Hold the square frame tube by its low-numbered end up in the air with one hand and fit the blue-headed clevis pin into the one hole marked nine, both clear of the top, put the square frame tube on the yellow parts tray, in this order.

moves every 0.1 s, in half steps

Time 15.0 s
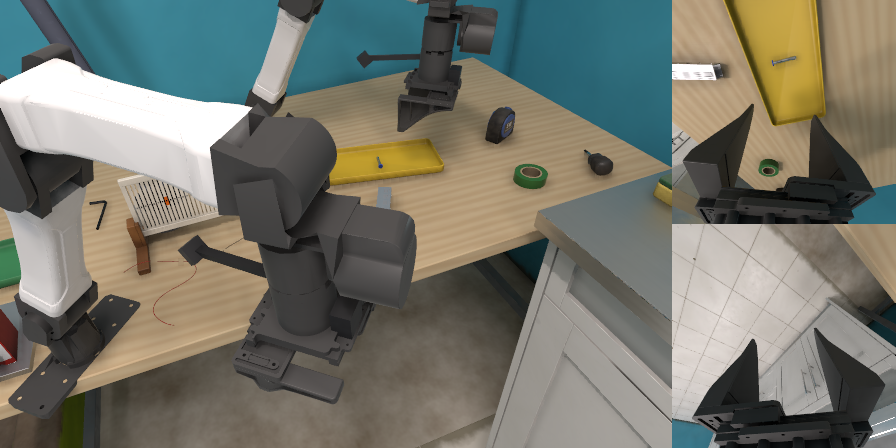C540 R482608325501600500534499594075 L532612465501600499533500594075

hold
R502502508501494497500 L497504499500506500500
R510506520503486493496 L492508498500516500488
R521510541508472486500 L485516495500532500500
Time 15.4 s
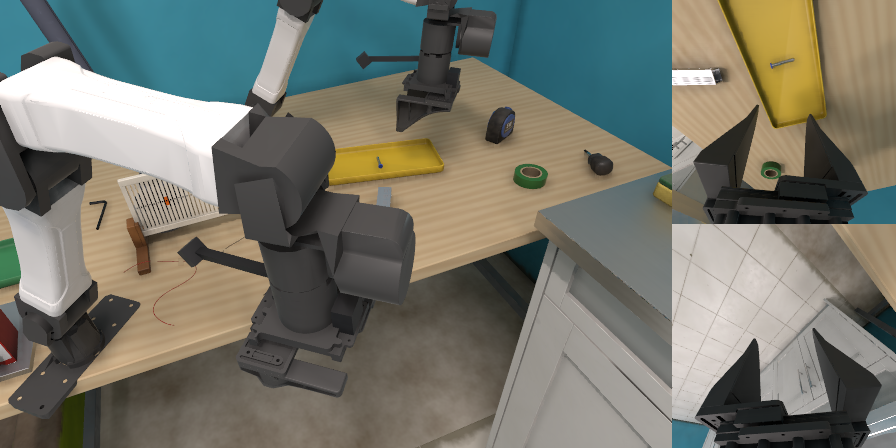C540 R483609327503600502529498596071 L531613465500600499539501592063

R532514567514456477497 L478524490500552500490
R539518586517442471500 L470532490500568500500
R544522598520436467497 L467536488501576497491
R546522606520432467500 L464538487501580497500
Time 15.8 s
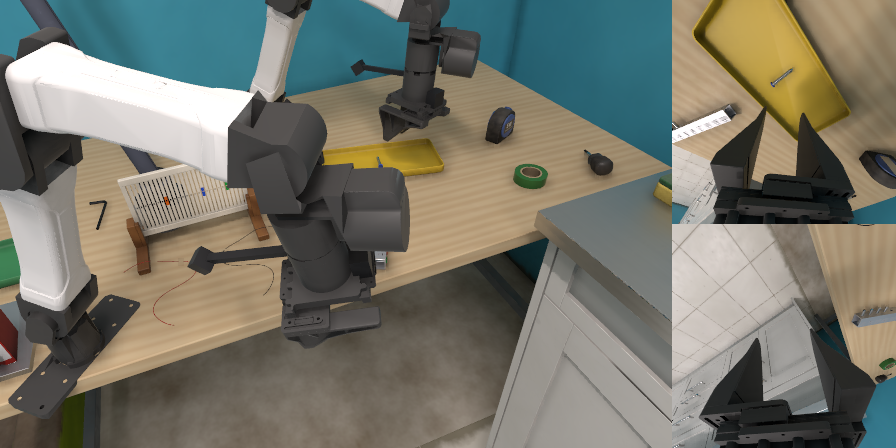C540 R490613343518597517491485598065 L525619463500600500574500567044

R545520608520432467497 L464540487499580498490
R544520607521430466500 L465538489500580500500
R543520608521430466497 L466536490500576500500
R542520606521432466500 L473530491500562500500
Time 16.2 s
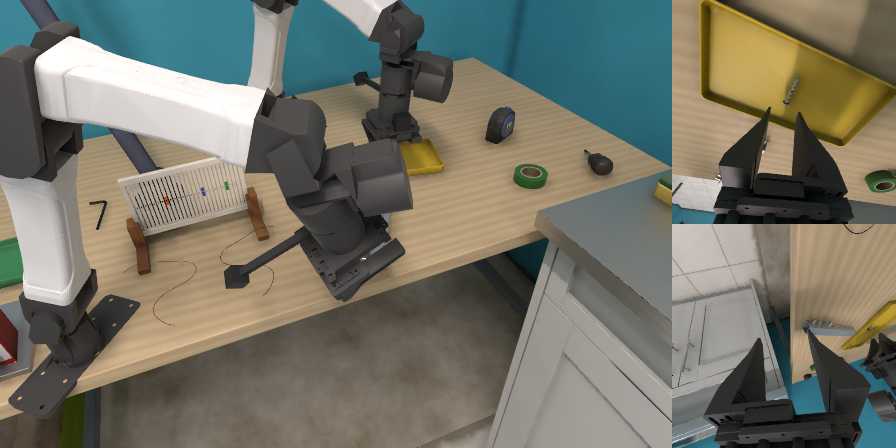C540 R498616363526588539446480582059 L518626461499600500597501524034

R543522608521432466497 L481522493499546498500
R541522604520432467500 L491514496499528498500
R539522602520432467497 L496506498499512498497
R537522602520432467500 L499502498500504500497
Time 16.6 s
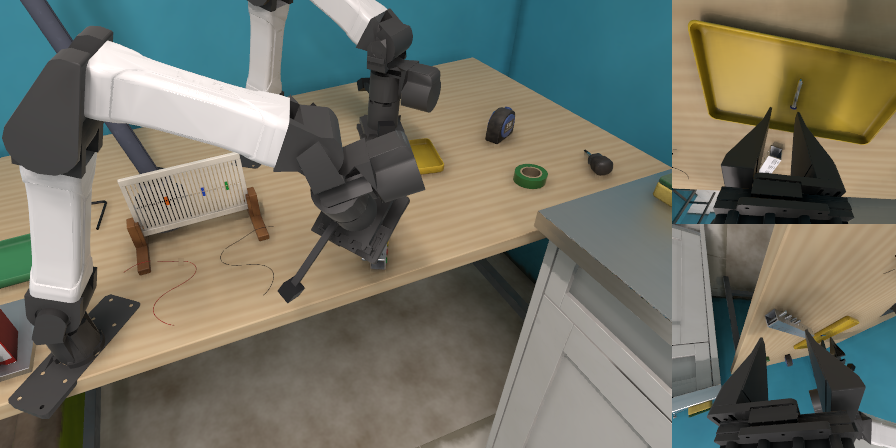C540 R506621383521577560413487547053 L516629460500600500600500509031

R537520599518436468500
R532516583517446473500
R523512561514462480500
R514508538509476488500
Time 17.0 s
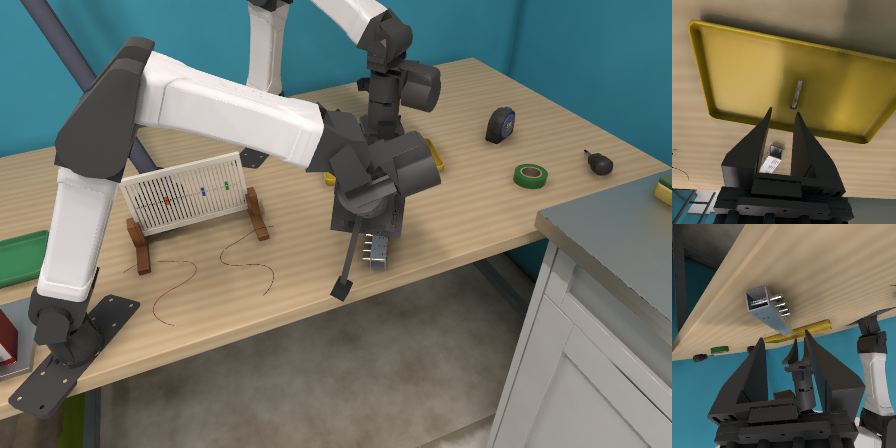C540 R511623396512568572402498517053 L516629460500600500600500508031

R507504519
hold
hold
hold
R507506503499498498497 L508504502500500496497
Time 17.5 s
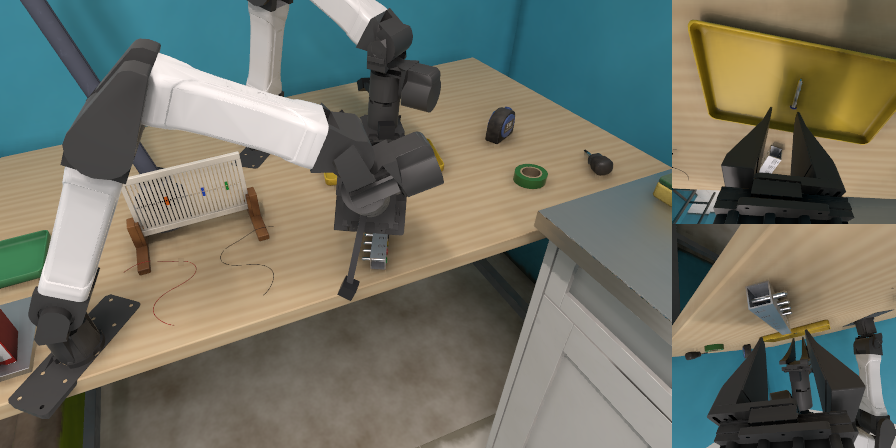C540 R512624398511567573401500515053 L516629460500600500600500508031

R511514503498496497500 L514510503499498491500
R517522504497496495496 L515520502500496488494
R519528505496496493500 L515526502500496488500
R517532504 L513524502
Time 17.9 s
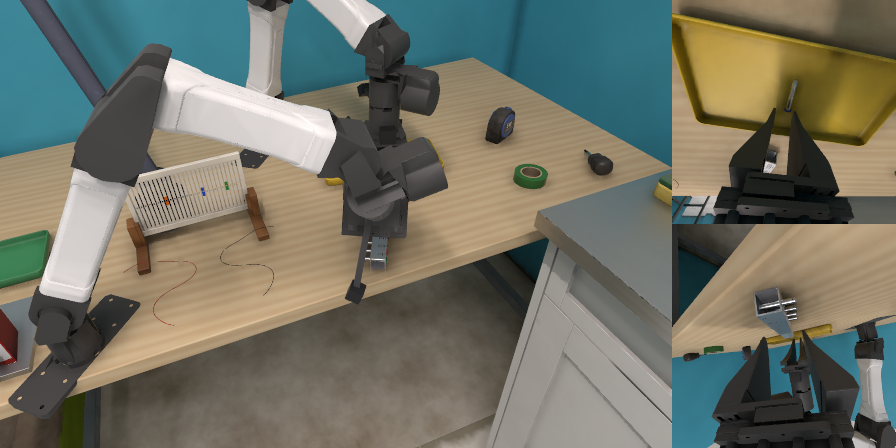C540 R514627399511568572401502513046 L519632460506600500599495510022

R511534503498498497500 L506518501
R506528501 L503512501
R502520499 L501506502
hold
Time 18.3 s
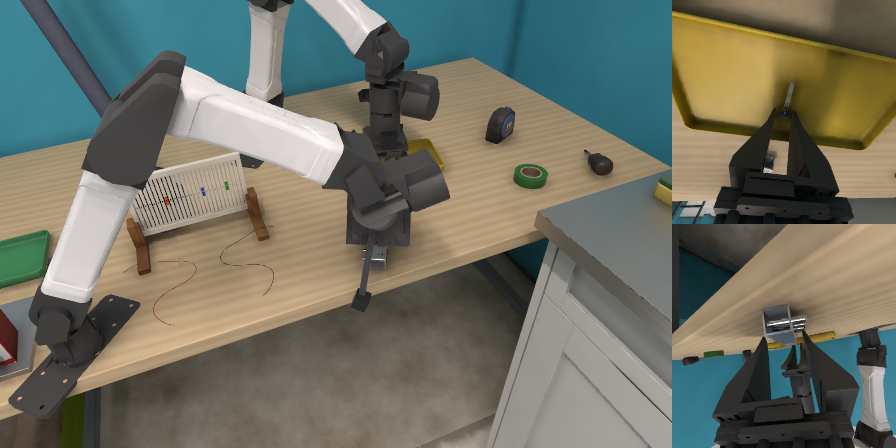C540 R515632399511568572401503512046 L519634460507600499599493510022

R502506499
hold
hold
hold
R502510499498500501492 L502500499499502498495
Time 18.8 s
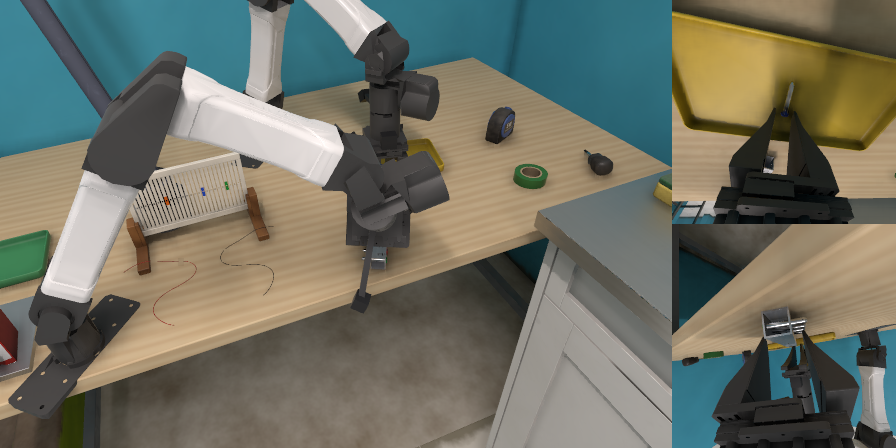C540 R515632399511568572401503512046 L519634460507600499599493510022

R502514499 L503500498498504497500
R502510499498502501500 L503500498
R502506499
hold
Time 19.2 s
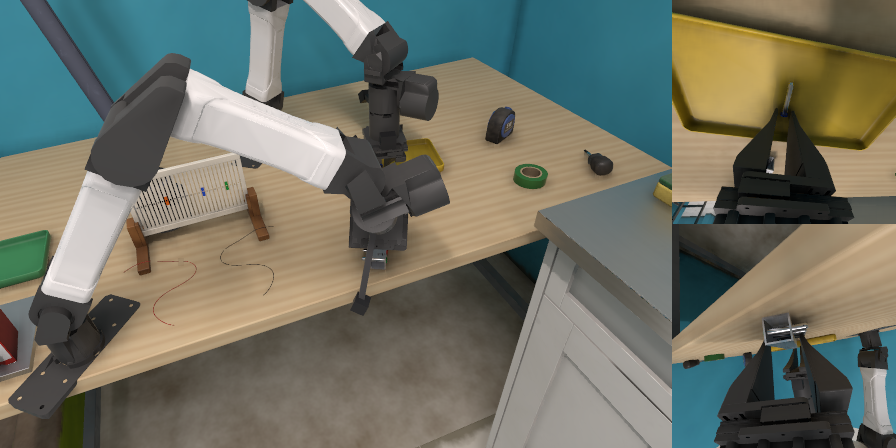C540 R515633399511569572401502512038 L519635460508600498599493509017

hold
R502502499497500499462 L502500499499502498483
hold
hold
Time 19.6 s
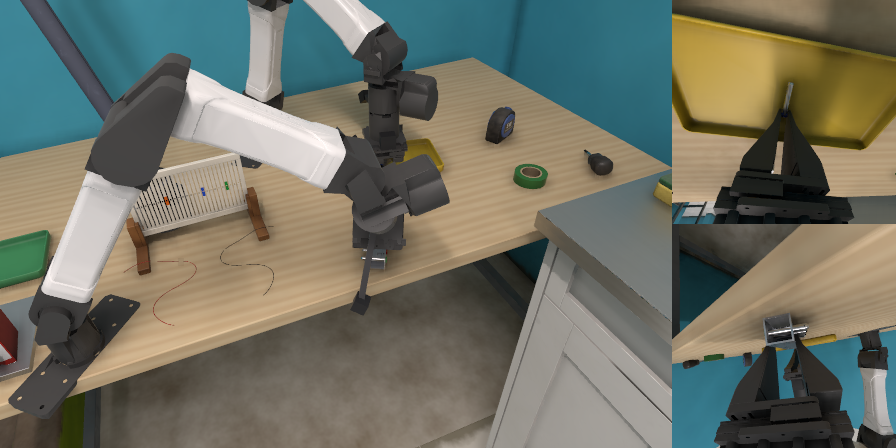C540 R515633399511569572401502512026 L519635460508600498599492508009

hold
hold
hold
hold
hold
hold
hold
hold
hold
hold
hold
hold
hold
hold
R501504497
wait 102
R501502497 L502496499
R501494497 L502488499
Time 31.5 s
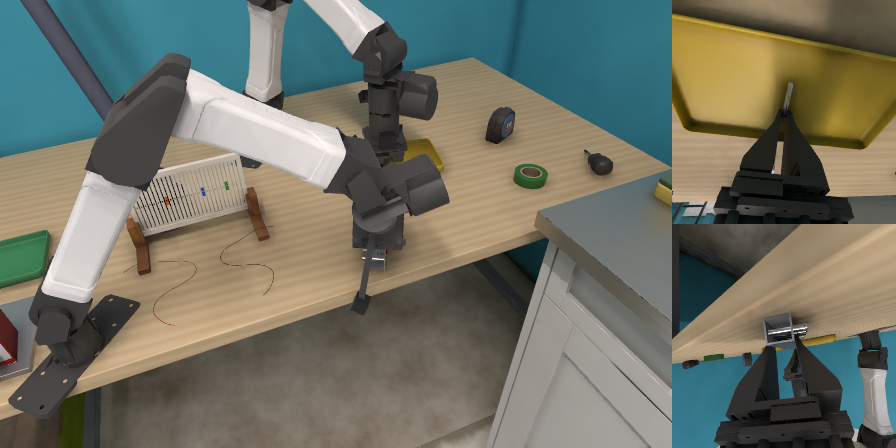C540 R515633399511569572401502512026 L519634460508600498599492508009

R500486500 L504476500
R499468506499504498500 L515462498499496498500
R494452518500510496500 L528448497496490498500
R486444542498520492500 L555440494493480497500
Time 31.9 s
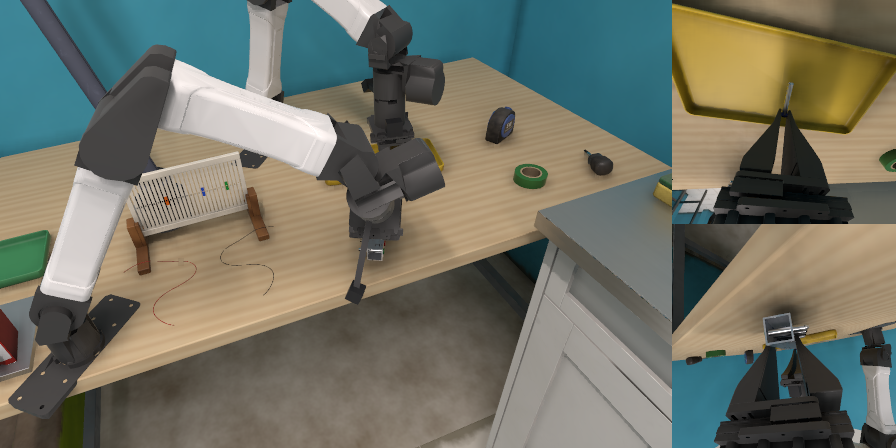C540 R514629400513570571401503515026 L522628459509600497599491511009

R479446565496530486500 L576438491491468496500
R472446585496538482500 L585434478488458496500
R471446598495544480500 L576430463485450495500
R470448603494548478500 L547428443482444494500
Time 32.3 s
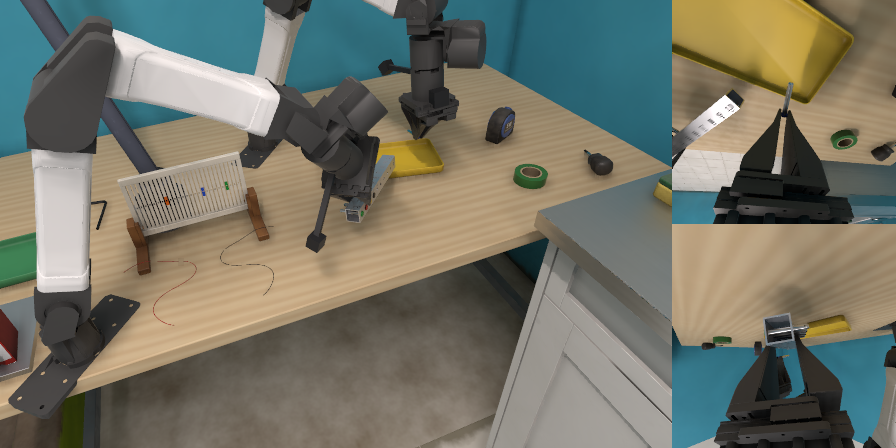C540 R509620414534571562408513537026 L537616455515599492593489535009

R466448605495550477500 L514430428480442494500
R466448601495548477500 L482446436482450497500
R469450592496544479500 L465464454486462499500
R478456575498534482500 L464484480493478500500
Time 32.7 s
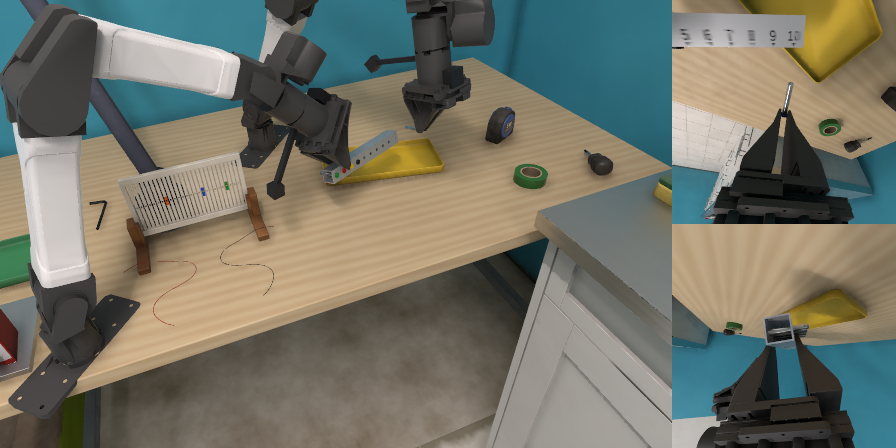C540 R501611433561568541428527563026 L536605443522597487575492566009

R487470555501524486500 L473494498
R496484531 L484500505
R501490513 L495500503499498498500
R503492505
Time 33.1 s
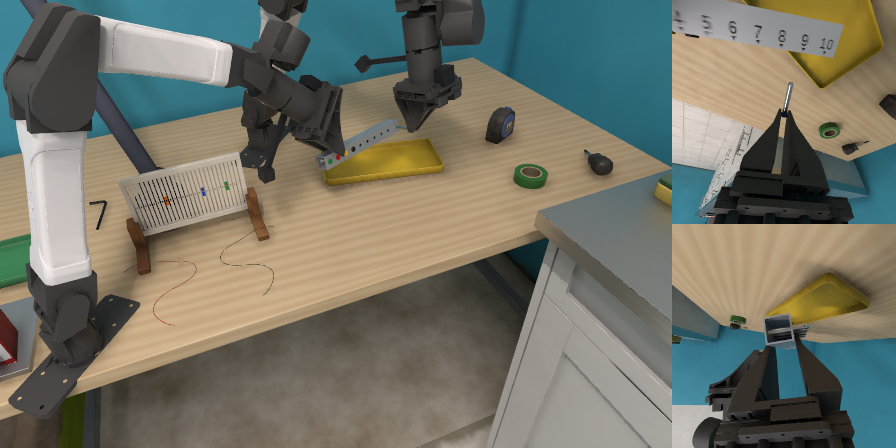C540 R499609438566565536433530568026 L533605444522597487574493567009

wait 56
L503498501
L501504506496496498500
L498512513493494497500
L494516518491494496500
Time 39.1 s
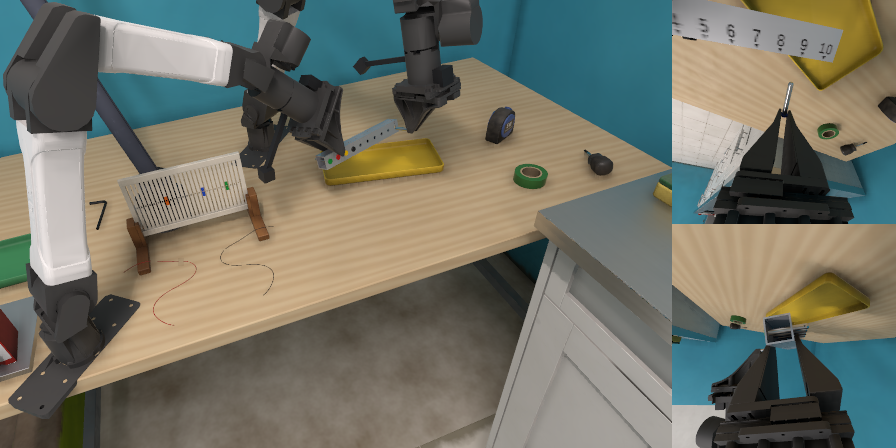C540 R499609438566565536433530568026 L533606445523596486573493569009

L493516519492494495500
L492512517
L493508511496500498500
L496502505
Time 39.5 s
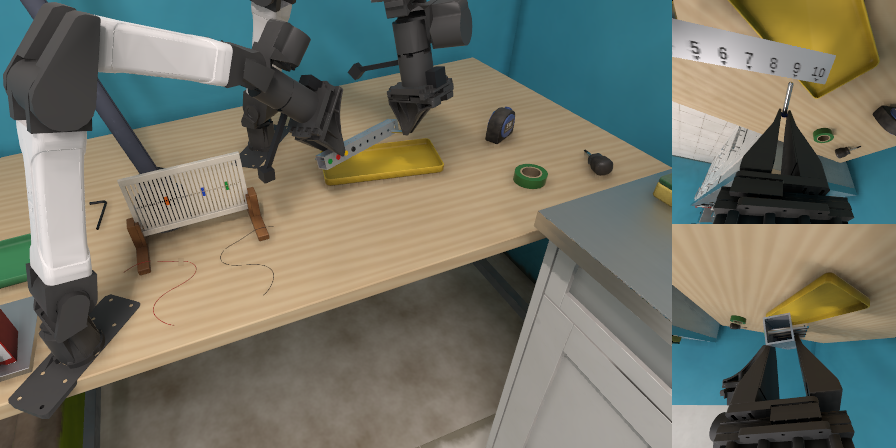C540 R499609438566565537433530568026 L531608449525595483571494570009

L498500501
hold
hold
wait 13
L498498501
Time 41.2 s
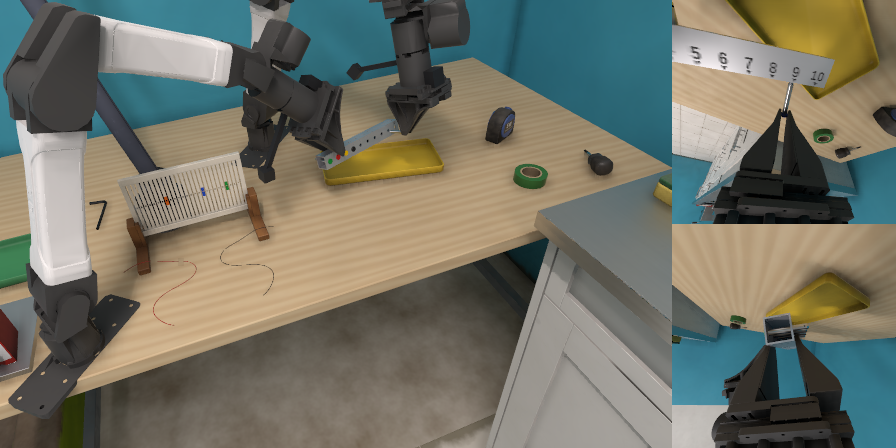C540 R499609438566565536433530568026 L531609449525595483571494570009

L497498502
L494500506
L494502506
L494502506
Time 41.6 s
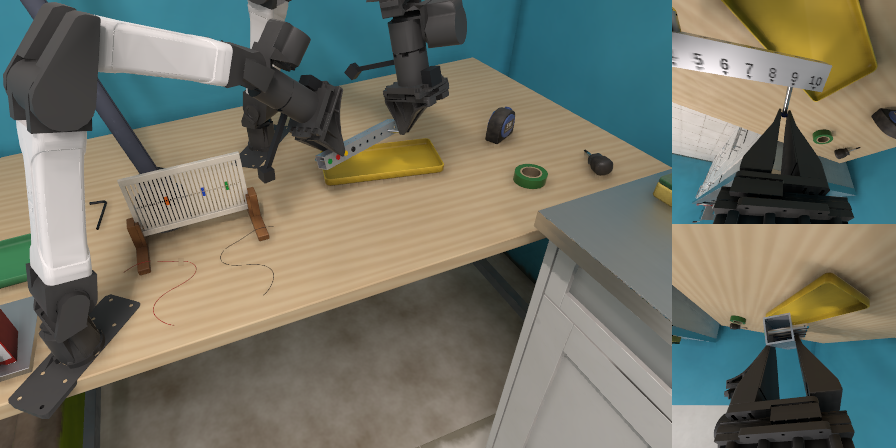C540 R499609438566565537433530568026 L530609450525595483571494570009

L494502509
hold
hold
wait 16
L495500508
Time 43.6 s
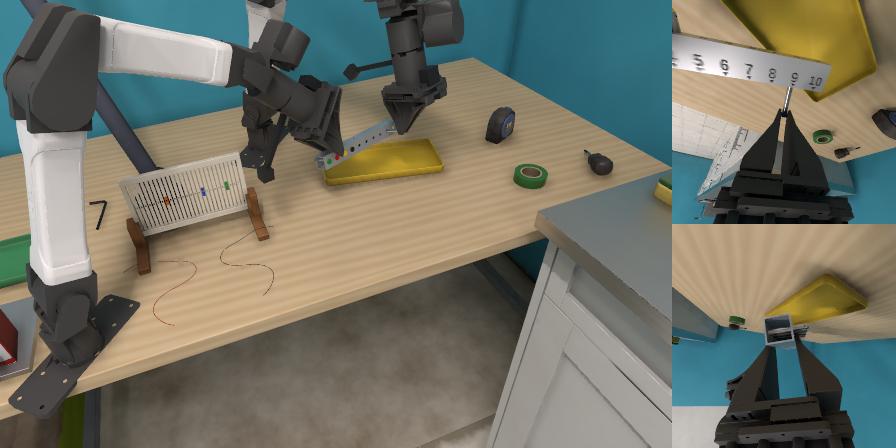C540 R499609439566566537432530567026 L530609450525595482571495570009

L494500509
hold
hold
hold
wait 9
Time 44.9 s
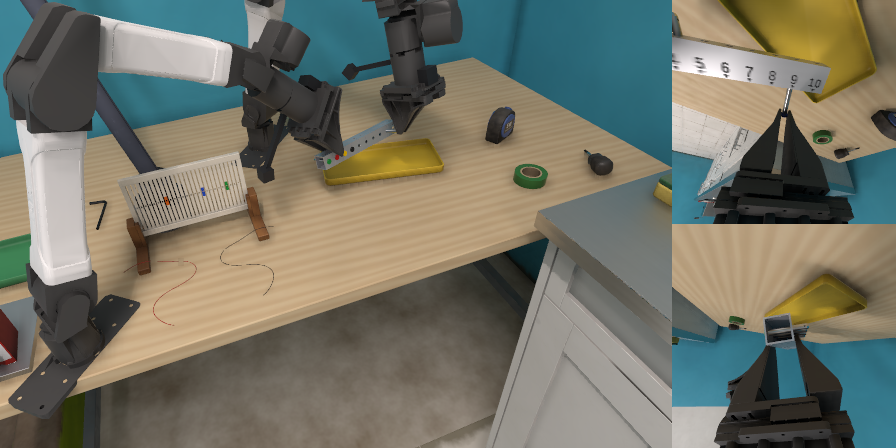C540 R499609439566566537432530567026 L529609451525595482571495570009

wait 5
L494502509
L490504513503500501500
L484508519503500501500
L480510521504500502500
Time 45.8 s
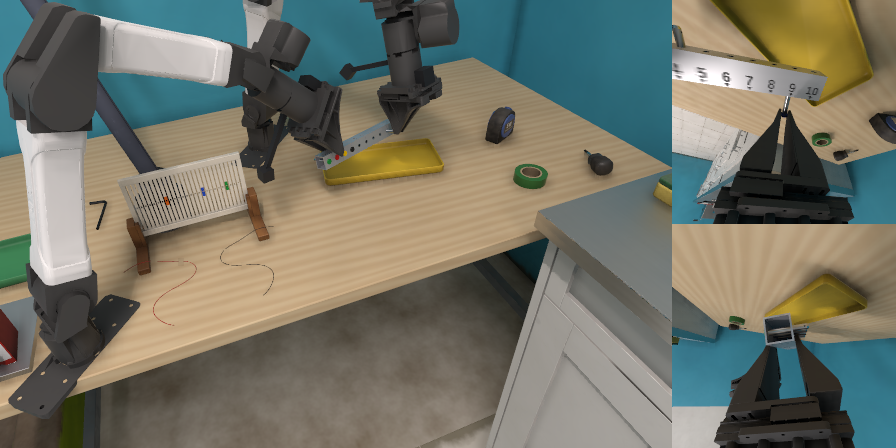C540 R499609439566566537432530567026 L527610453525595483571495570009

L481510523
L483508522503500501500
L483508522503498501500
L481508526506500501500
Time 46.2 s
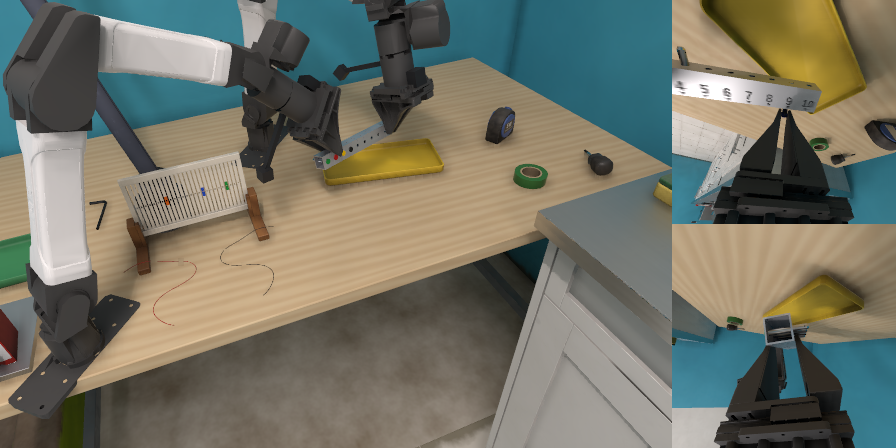C540 R498610439565566538431529566026 L524611456525595483570495571009

L482508525507500503500
L483508522
L486506520
hold
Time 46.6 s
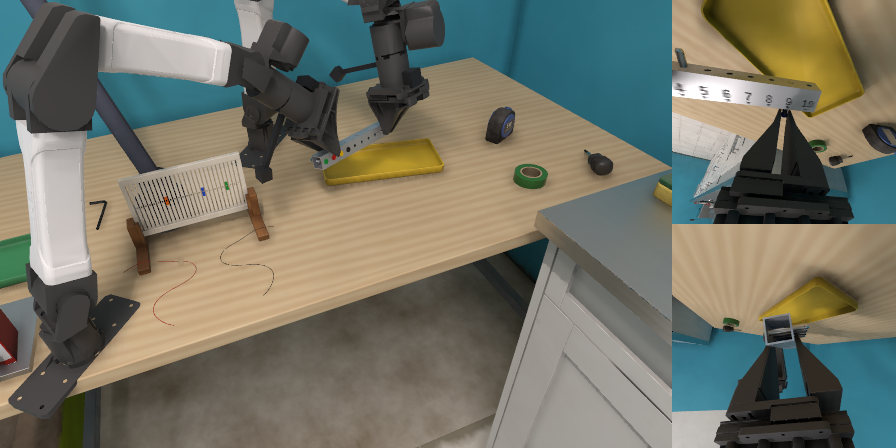C540 R497610440563567539430528565026 L523612457525595483569495572009

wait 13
L489504516
L485504521509500506500
L480506524510498508500
L478506525511498510500
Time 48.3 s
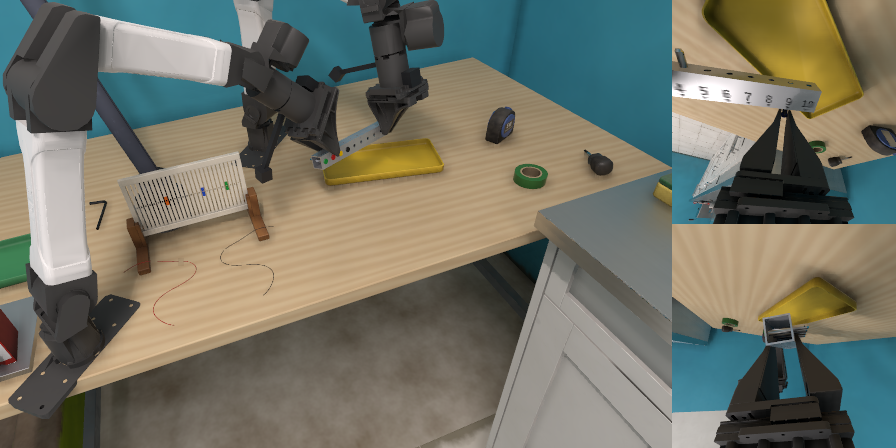C540 R497610440563567539429528565026 L522613458524596483569496572009

L478506525511498510500
hold
L479504523
hold
L480504521
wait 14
L477504524512498509500
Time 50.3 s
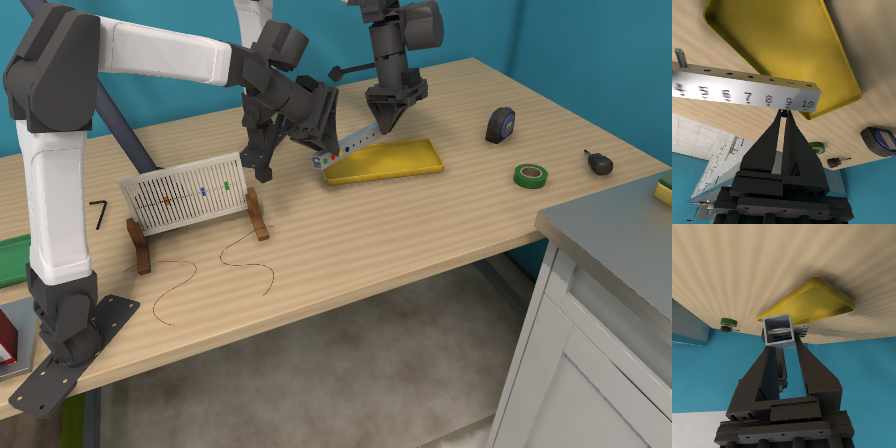C540 R497610440562567540429528565026 L522613458524596483569496573009

L475506527513496510500
L473506528
L474506526511496510500
hold
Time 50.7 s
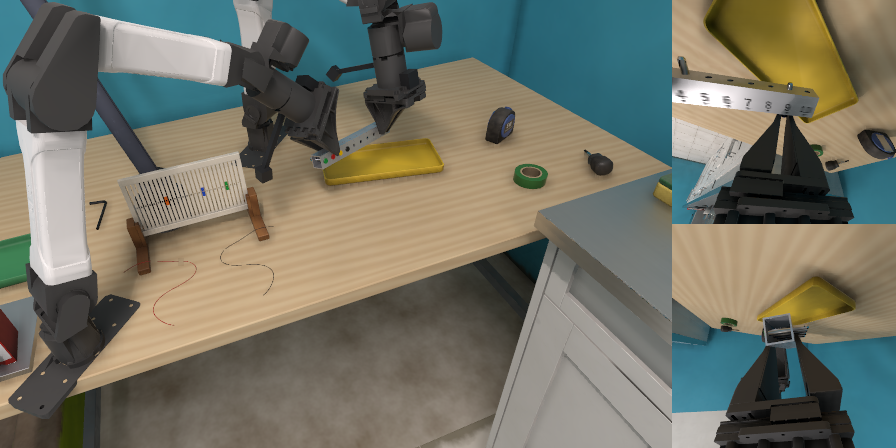C540 R497610440562567540429528565026 L521613460523596486568495574009

L478504521509498511500
hold
hold
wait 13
L487502513507498507500
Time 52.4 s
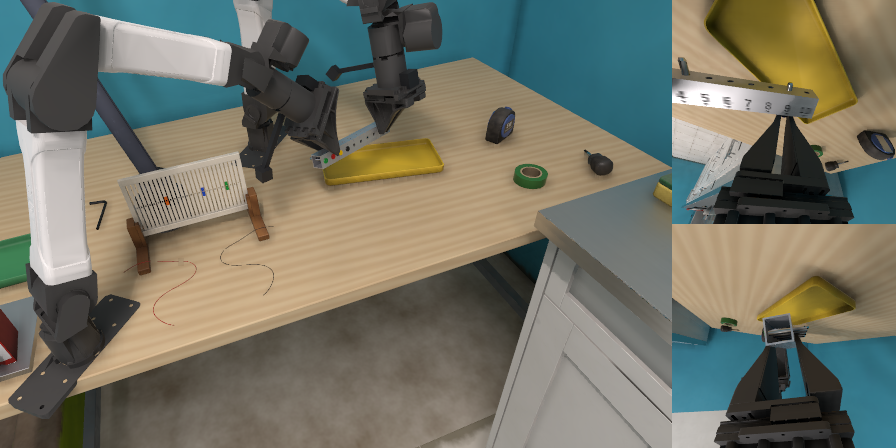C540 R497610440563567540429528565026 L521613460522596485568495574009

L495498503505498504500
L502496496502500503500
L506496494501500502510
L502498496501498502508
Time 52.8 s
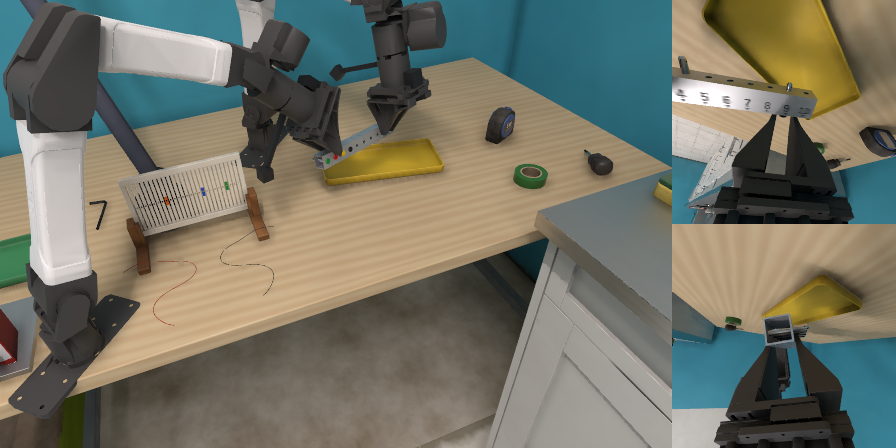C540 R498610439564566538431529566026 L523612458523596484569495573019

L498500501
L502500499499500503500
L506500494498502504500
L509500488496502505500
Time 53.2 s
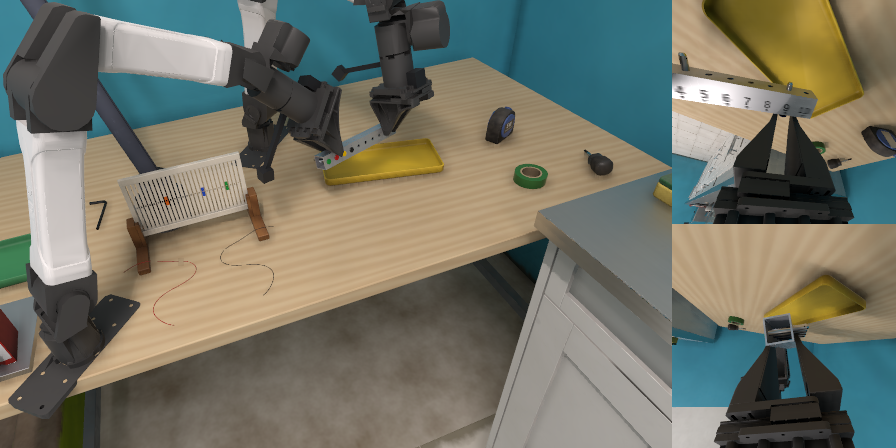C540 R499609439565566537432530567026 L524612456522596483568497573017

L510500487494502506500
hold
L502500496
hold
hold
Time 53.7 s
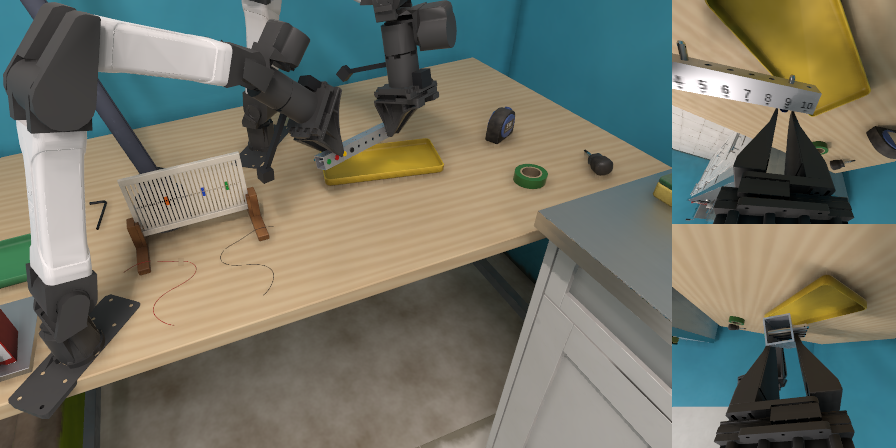C540 R499609438566566537432530567026 L525612455521596480569500573017

L497500499500502500490
hold
hold
hold
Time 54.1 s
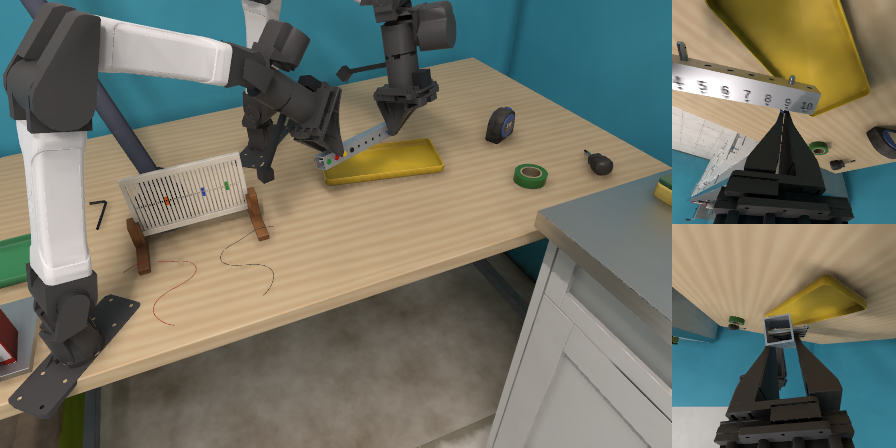C540 R499609438566566537432530567026 L525612455521596480569500572003

hold
L495500503
L493502507
L486506511501502502500
L480508517502500503500
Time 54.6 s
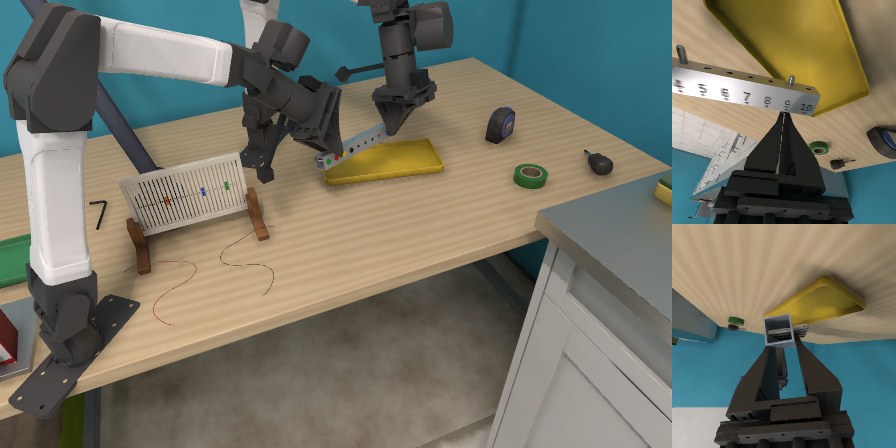C540 R498610439565566537432530567026 L525613456522596480569500572003

L475510520503500505500
L474510523504502507500
L476508522
L477506519
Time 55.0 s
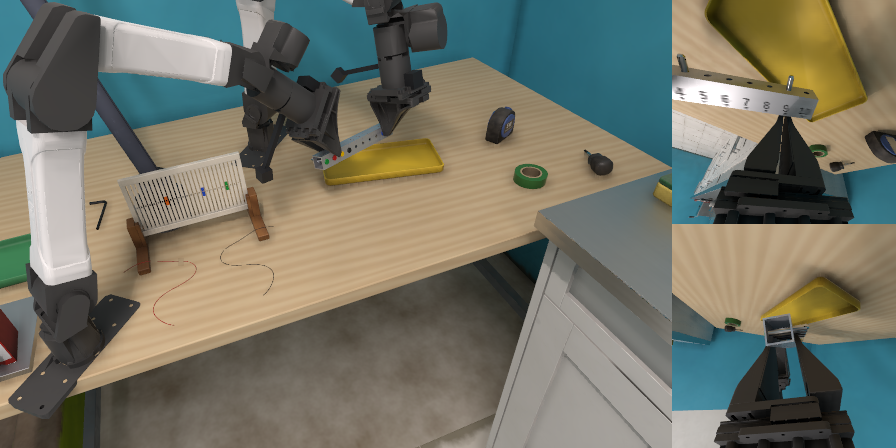C540 R497610439564567538430529566026 L522614458521596479569500572003

L480506517506500506500
hold
hold
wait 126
L493498507
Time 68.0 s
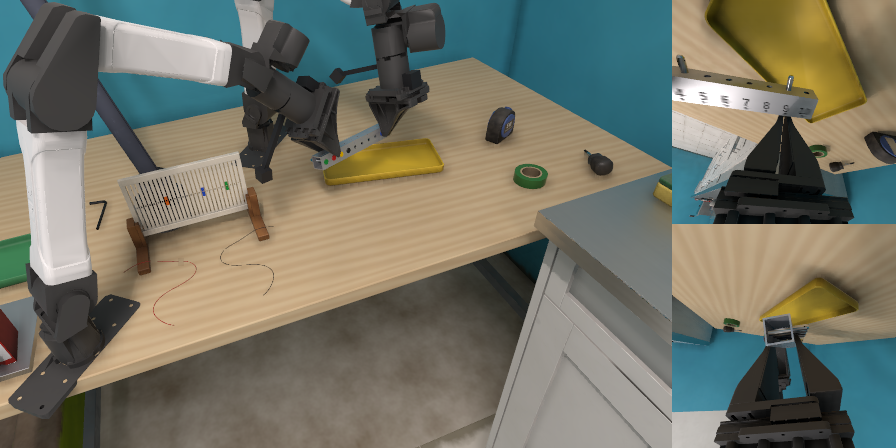C540 R497610439563567539430528566026 L522614458521596479569500572003

L504492502
L519484493
R520492497503510493500 L530474488505498504505
R527502509505514497500 L532462502503494505500
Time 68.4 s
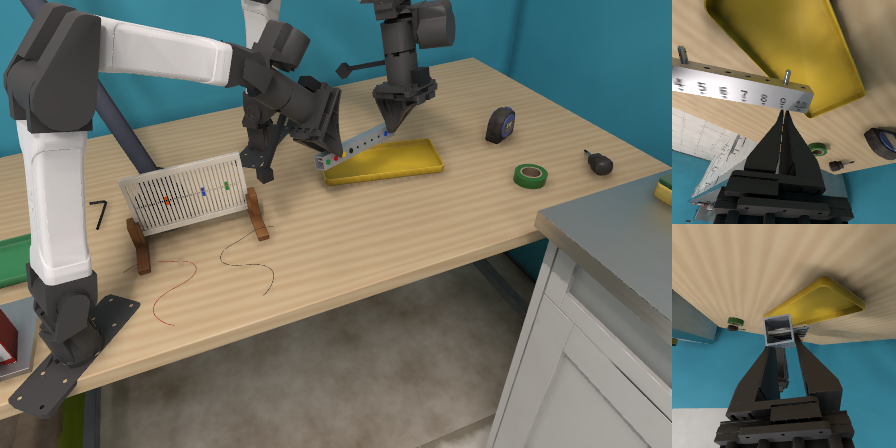C540 R498610438565566536432530567026 L526611457520596481569500572006

R536512525507518500500 L522450524503488505505
R540522541514530503500 L504440556501478506500
R538530554518542506500 L490432579502472508506
R530532561521552504500 L479434595501468506500
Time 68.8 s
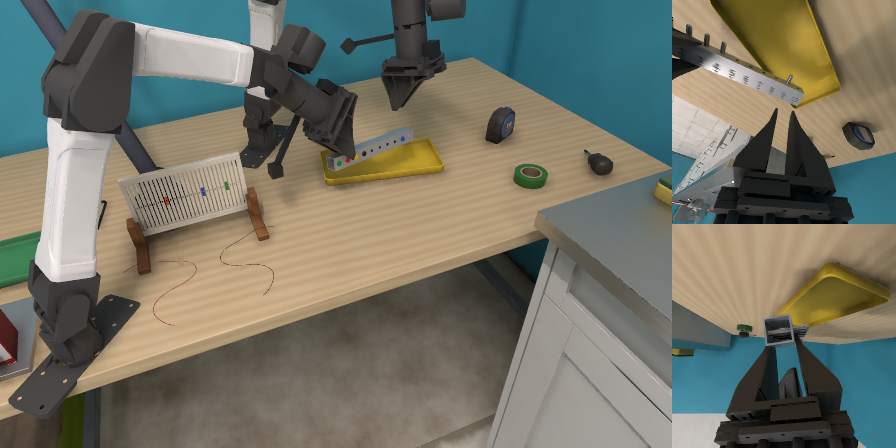C540 R504615445569567529444523580026 L528601465518597485560501580017

R517528567523554503500 L476440599502466503505
R509522567525554499500 L476452599501464497500
R508516566526552496500 L480464594500464493500
R505508553523542495500 L483478576499470491500
